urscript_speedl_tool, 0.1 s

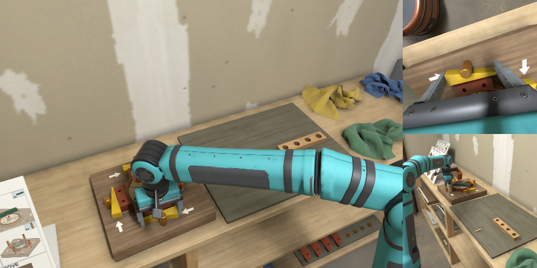R -122 784 529, 0 100 0, -94 0 -35, 99. Camera 1710, -1 67 75, 100 1 0

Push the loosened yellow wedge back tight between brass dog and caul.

speedl(in_tool([0.004, 0.011, 0.000, 0.00, -0.04, 0.11]), a=5)
rq_move(49)
